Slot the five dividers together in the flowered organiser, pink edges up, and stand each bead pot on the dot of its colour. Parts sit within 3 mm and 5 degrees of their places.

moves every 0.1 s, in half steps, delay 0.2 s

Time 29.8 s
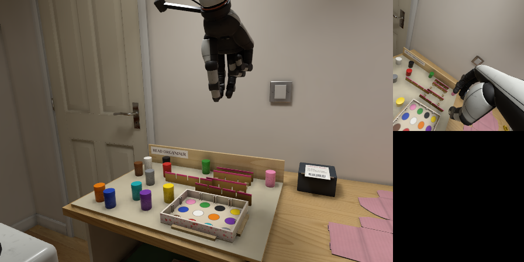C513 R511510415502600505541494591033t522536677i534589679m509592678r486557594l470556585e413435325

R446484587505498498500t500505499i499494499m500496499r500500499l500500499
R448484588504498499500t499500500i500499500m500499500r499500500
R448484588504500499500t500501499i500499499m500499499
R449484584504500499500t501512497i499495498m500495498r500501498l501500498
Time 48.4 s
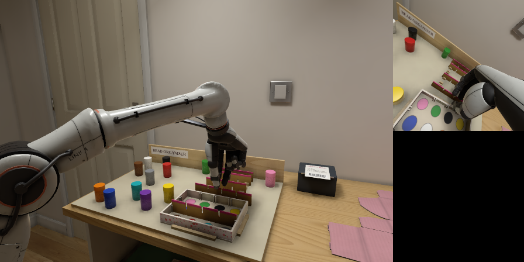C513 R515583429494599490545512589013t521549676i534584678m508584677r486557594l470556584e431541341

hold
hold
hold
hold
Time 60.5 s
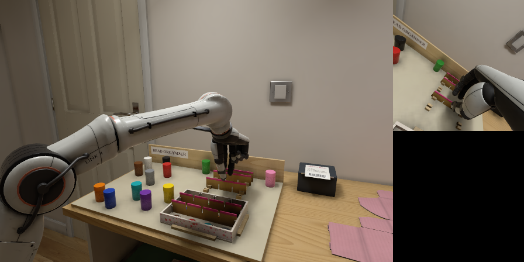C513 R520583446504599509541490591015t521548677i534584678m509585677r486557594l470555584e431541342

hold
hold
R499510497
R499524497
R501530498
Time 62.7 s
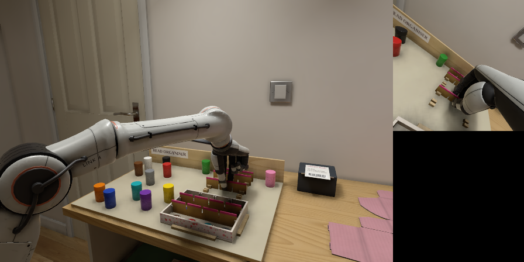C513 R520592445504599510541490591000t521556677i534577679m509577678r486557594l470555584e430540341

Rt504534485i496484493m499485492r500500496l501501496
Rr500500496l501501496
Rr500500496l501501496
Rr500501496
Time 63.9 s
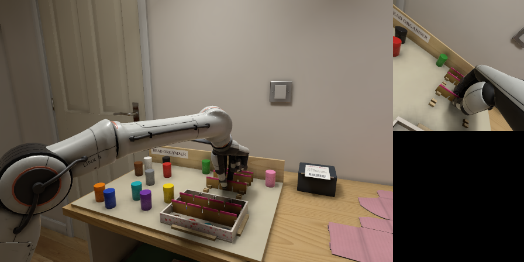C513 R520593445504599509541490591000t522559676i533576678m510576677r486558581l469559573e430540341

R498472499502502501500r500502499l500501499
R495450496502506501500
R483440481499522504500
R473446467497540508500
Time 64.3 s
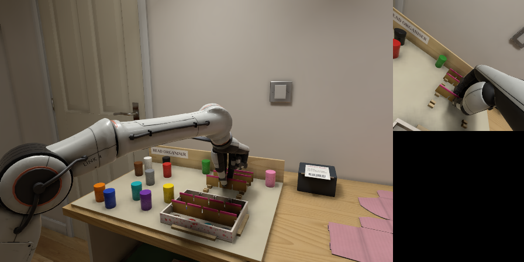C513 R520587445504599510543489590000t522559676i533576678m510576677r486561580l469560572e429540341

R465460460497550508500
R464478458495554509500
R463488455495556509500
R463492455495558509500
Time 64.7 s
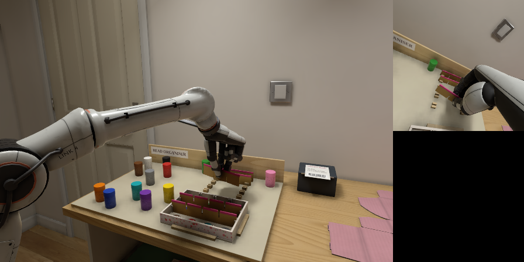C513 R513579437500600507572495570000t522559676i533576678m510576677r486561580l469560572e420536335

R463494455495558509500
R463498453494558511500
R463500453492556510500
R463500455492556512500
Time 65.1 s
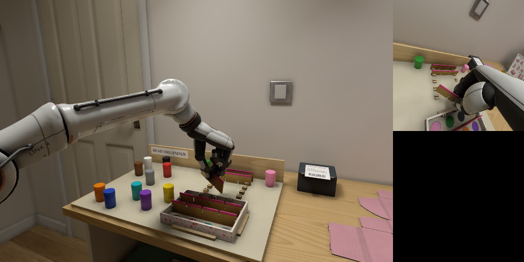C513 R505578428496600506595502532000t522559676i533576678m510576677r486561580l469560572e413534330

R463500455492556512500
R463500453494556511500
R465502456494554511500
R468504459492550512500
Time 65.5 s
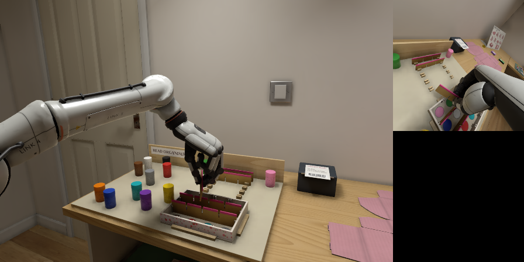C513 R497578418491599507599509490000t522559676i533576678m510576677r486561580l469560572e410534329

R475508470492540510500
R483510477495528507500
R489508488496514505500
hold
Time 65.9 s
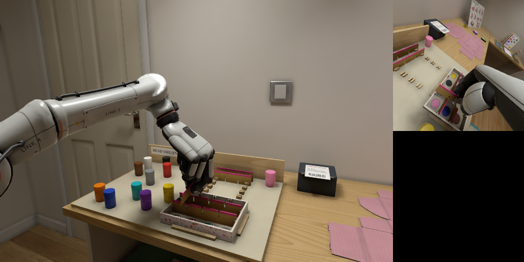C513 R492579411488599508591514461000t522559676i533576678m510576677r486561580l469560572e411534331

hold
hold
hold
hold
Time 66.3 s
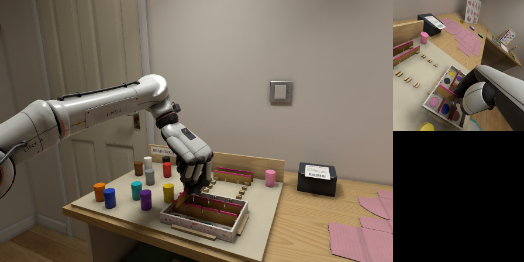C513 R491580411487599506590515459000t522559676i533576678m510576677r486561580l469560572e411534332

hold
hold
hold
R501500496
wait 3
R499500497501500498500
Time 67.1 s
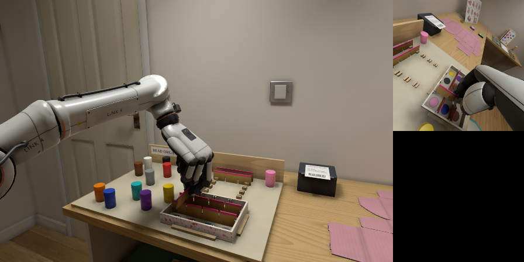C513 R491580410487599506590515459000t522559676i533576678m510576677r486561580l469560572e411534332

R497506497503498497500
R496508494504498495500t504531486i497485494m497485492
R498508495
R499508497
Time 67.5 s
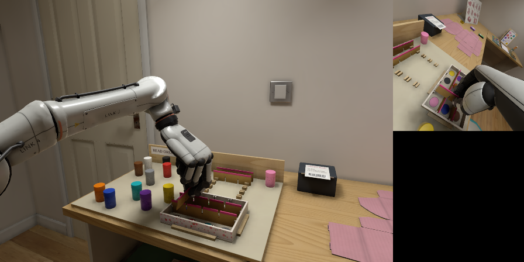C513 R491581410489599508591513460000t522559676i533576678m509576677r486561580l469560572e410534329

R501512498
R501514498m500486493
R501518498
R498498499
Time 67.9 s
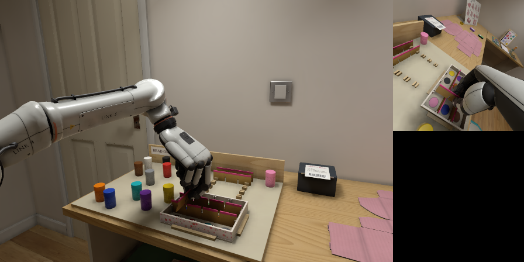C513 R491582410490599508591513460000t521559676i534577678m507576677r486561580l469560572e409533328

R496498501
hold
hold
R500500500
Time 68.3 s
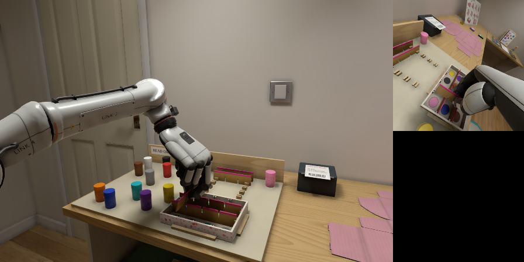C513 R491582410489599508591513460000t521559676i534577678m508577677r486561580l469560572e409534329

hold
R497498501499500497500
R495494507496500492500
R497492509495502490500
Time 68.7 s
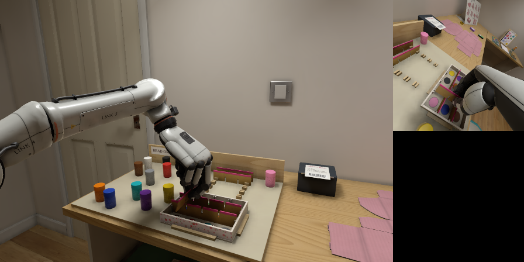C513 R491582410490599507591512460000t521559676i534577678m508577677r486561580l469560572e409534329

hold
R500496500
hold
R501498498
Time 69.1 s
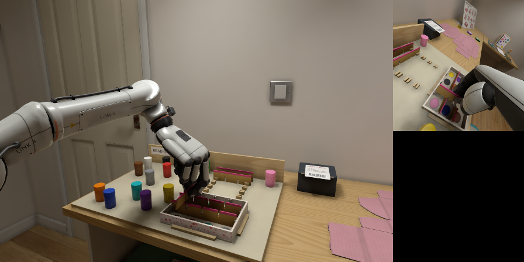C513 R491581411494600505591507459000t521559676i534577678m508577677r486561580l469560572e409534330

hold
hold
Rt504530487i496484493
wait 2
R501500498500498500500
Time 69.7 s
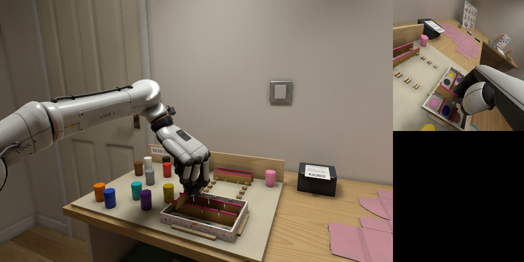C513 R491581411494600505591507459000t521559676i534577678m508577677r486561580l469560572e409534330

R502504494505496498500
R502506494507496498500
R499506496
R499506497503498499500
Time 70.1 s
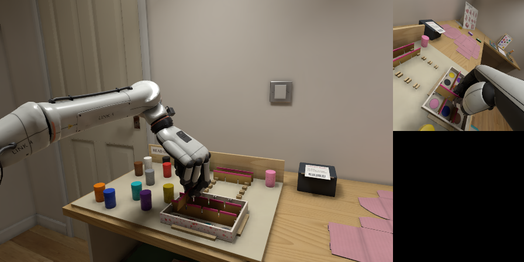C513 R491582411495600508592508461000t521559676i534577678m508577677r486561580l469560572e408533327

R498508499
R501508498
R501510498
R501510498
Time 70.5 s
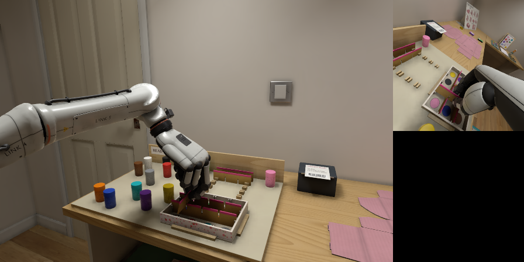C513 R491584411495600509592508462000t521559676i534577678m508577677r486561580l469560572e407533326

R501510498
R503510499
R503510499
R501508496
